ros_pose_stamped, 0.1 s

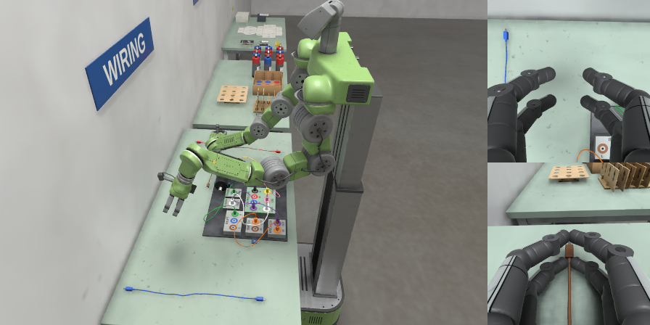R 523 -534 827, 1 -95 -31, -100 -1 0, 0, tips 18 -5 147, 18 7 147, -18 9 147, -18 -9 148. L 569 335 1042, 41 0 -91, 0 -100 0, 30, tips 18 23 147, 18 -23 147, -18 -23 147, -18 23 146. Base. Camera 227 1238 1925, 7 -80 -59, -100 -8 0
right_pose: {position: {x: 0.5228, y: -0.5340, z: 0.8268}, orientation: {x: 0.573, y: -0.570, z: 0.419, w: 0.414}}
right_gripper: {position: 0.0000}
right_thumb: {thumb_x: 0.0184, thumb_y: -0.0051, thumb_z: 0.1471}
right_index: {index_x: 0.0184, index_y: 0.0073, index_z: 0.1470}
right_middle: {middle_x: -0.0184, middle_y: 0.0091, middle_z: 0.1471}
right_ring: {ring_x: -0.0184, ring_y: -0.0089, ring_z: 0.1477}
left_pose: {position: {x: 0.5692, y: 0.3354, z: 1.0419}, orientation: {x: -0.978, y: 0.002, z: -0.208, w: 0.001}}
left_gripper: {position: 0.0296}
left_thumb: {thumb_x: 0.0184, thumb_y: 0.0228, thumb_z: 0.1469}
left_index: {index_x: 0.0184, index_y: -0.0228, index_z: 0.1466}
left_middle: {middle_x: -0.0184, middle_y: -0.0228, middle_z: 0.1466}
left_ring: {ring_x: -0.0184, ring_y: 0.0229, ring_z: 0.1463}
base: {forward: 0.0000, left: 0.0000, turn_left: 0.000}

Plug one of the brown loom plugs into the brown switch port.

right_pose: {position: {x: 0.5217, y: -0.5341, z: 0.8253}, orientation: {x: 0.574, y: -0.570, z: 0.417, w: 0.414}}
right_thumb: {thumb_x: 0.0184, thumb_y: 0.0059, thumb_z: 0.1420}
right_index: {index_x: 0.0184, index_y: -0.0077, index_z: 0.1404}
right_middle: {middle_x: -0.0184, middle_y: -0.0065, middle_z: 0.1404}
right_ring: {ring_x: -0.0184, ring_y: 0.0068, ring_z: 0.1400}
left_pose: {position: {x: 0.5694, y: 0.3349, z: 1.0420}, orientation: {x: -0.978, y: 0.002, z: -0.207, w: 0.001}}
left_gripper: {position: 0.0298}
left_index: {index_x: 0.0184, index_y: -0.0229, index_z: 0.1465}
left_middle: {middle_x: -0.0184, middle_y: -0.0229, middle_z: 0.1465}
left_ring: {ring_x: -0.0184, ring_y: 0.0230, ring_z: 0.1462}
base: {forward: 0.0000, left: -0.0001, turn_left: 0.000}
